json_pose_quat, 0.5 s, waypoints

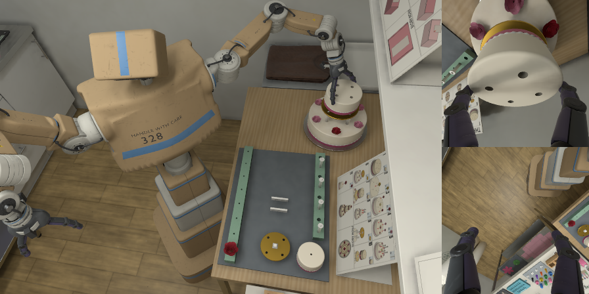R 307 -431 486, 0 0 -100, 0 100 0, 126, tips 0 -74 146, 0 74 147. L 161 754 243, 40 12 -91, -29 96 0, 126, tips 0 80 143, 0 -79 143. Base. Camera 863 -104 1322, -55 20 -81, 48 87 -11
{"right": {"position": [0.307, -0.431, 0.486], "rotation": [0.001, 0.000, -1.000, 0.000], "gripper": 0.126, "thumb": [0.000, -0.074, 0.146], "index": [0.000, 0.074, 0.147]}, "left": {"position": [0.161, 0.754, 0.243], "rotation": [0.212, -0.142, 0.966, 0.030], "gripper": 0.126, "thumb": [0.000, 0.080, 0.143], "index": [0.000, -0.079, 0.143]}, "base": [0.000, 0.000, 0.000]}

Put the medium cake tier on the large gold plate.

{"right": {"position": [0.306, -0.432, 0.486]}, "left": {"position": [0.159, 0.752, 0.230], "rotation": [0.232, -0.138, 0.962, 0.030], "thumb": [0.000, 0.050, 0.151], "index": [0.000, -0.030, 0.151]}}
